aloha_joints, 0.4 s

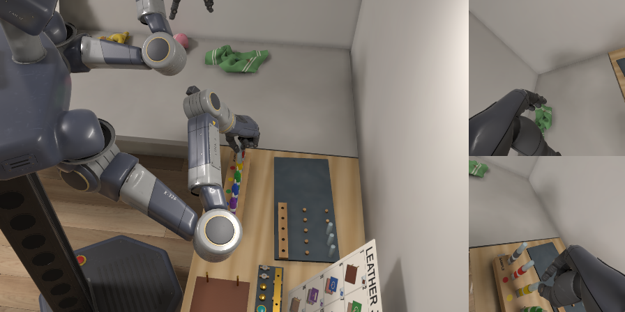R joints 45 74 -76 118 50 -89 56, 462 -122 178, 0 0 -100, 99 15 0, 0, tips 15 37 124, 16 57 125, 6 43 74, -10 40 66, -21 39 60. L joints -32 100 49 98 -70 -112 -56, 477 263 381, 0 0 -100, -100 0 0, 96, tips 15 12 123, 21 -106 124, 4 -106 125, -13 -107 122, -28 -104 102. Torso joints 510. Base. Camera 97 -908 1041, 28 63 -72, 91 -40 0
[-0.558, 1.748, 0.854, 1.715, -1.227, -1.963, -0.982, 1.00, 0.015, 0.012, 0.123, 0.021, -0.106, 0.124, 0.004, -0.106, 0.125, -0.013, -0.107, 0.122, -0.028, -0.104, 0.102, 0.782, 1.290, -1.327, 2.059, 0.869, -1.558, 0.971, 0.00, 0.015, 0.037, 0.124, 0.016, 0.057, 0.125, 0.006, 0.043, 0.074, -0.010, 0.040, 0.066, -0.021, 0.039, 0.060, 0.510, 0.000, 0.000, 0.000]

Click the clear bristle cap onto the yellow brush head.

[-0.558, 1.748, 0.855, 1.713, -1.226, -1.963, -0.981, 1.00, 0.015, 0.012, 0.123, 0.021, -0.106, 0.124, 0.004, -0.106, 0.125, -0.013, -0.107, 0.122, -0.028, -0.104, 0.102, 0.789, 1.269, -1.351, 2.062, 0.843, -1.545, 0.972, 0.00, 0.015, 0.042, 0.124, 0.017, 0.051, 0.126, 0.006, 0.043, 0.074, -0.010, 0.040, 0.066, -0.021, 0.039, 0.060, 0.510, 0.000, 0.000, 0.000]
